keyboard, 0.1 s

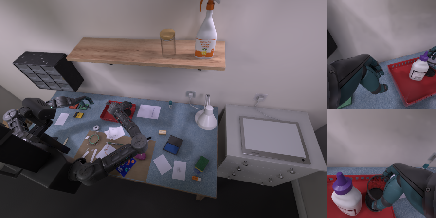R -444 1085 791, -25 94 21, 67 1 74, 72, tips 15 3 124, 21 89 125, 4 91 125, -13 83 122. L -735 1035 811, 47 88 -9, -23 3 -97, 29, tips 15 -25 125, 21 -69 125, 4 -69 125, -12 -69 122. Base. Camera 1181, -8 82 57, 100 10 0

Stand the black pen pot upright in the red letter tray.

R> f3 w1 x15 L> x1
